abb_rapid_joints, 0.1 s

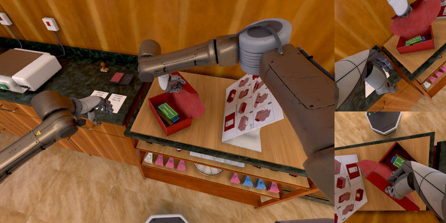R joints 89 24 -94 85 77 -93 -40, 684 -94 250, 42 -80 -42, -26 34 -91, 0, tips 17 42 133, 25 56 135, 7 55 135, -10 53 132. L joints 15 55 -28 130 38 -66 28, 552 260 186, 8 -4 -100, -88 46 -9, 49, tips 13 -19 134, 25 -84 136, 6 -84 135, -11 -84 132. Torso joints 917. Base. Head -2 50. Camera 133 -1 723, 63 -2 -77, -4 -100 0
T_ROB_R: MoveAbsJ [89.2,24.0,-94.0,85.4,77.2,-92.8,-40.0], vmax, fine, tool0;
T_ROB_R: g_MoveTo 0.0;
T_ROB_R: Set_thumb [17.2,42.3,133.5];
T_ROB_R: Set_index [24.6,55.6,134.6];
T_ROB_R: Set_middle [6.9,54.7,134.6];
T_ROB_R: Set_ring [-10.5,52.8,131.6];
T_ROB_L: MoveAbsJ [14.8,54.6,-28.3,130.2,37.7,-65.5,28.2], vmax, fine, tool0;
T_ROB_L: g_MoveTo 48.9;
T_ROB_L: Set_thumb [13.3,-18.7,134.4];
T_ROB_L: Set_index [25.2,-83.9,135.5];
T_ROB_L: Set_middle [6.5,-83.5,135.4];
T_ROB_L: Set_ring [-11.0,-83.8,131.7];
Set_torso [917.2];
Set_base [0.0,0.0,0.0];
Set_head [-2.2,50.3];

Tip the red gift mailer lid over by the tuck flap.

T_ROB_R: MoveAbsJ [87.6,29.0,-85.9,87.1,84.1,-88.3,-44.8], vmax, fine, tool0;
T_ROB_R: g_MoveTo 0.4;
T_ROB_R: Set_thumb [20.1,82.7,109.7];
T_ROB_R: Set_index [19.8,33.2,122.2];
T_ROB_R: Set_middle [6.2,45.6,129.6];
T_ROB_R: Set_ring [-10.5,44.2,127.6];
T_ROB_L: MoveAbsJ [14.7,54.6,-28.3,130.3,37.7,-65.5,28.2], vmax, fine, tool0;
T_ROB_L: Set_thumb [12.9,-18.4,134.4];
T_ROB_L: Set_index [25.2,-84.0,135.5];
T_ROB_L: Set_middle [6.4,-83.3,135.3];
T_ROB_L: Set_ring [-10.9,-83.7,131.7];
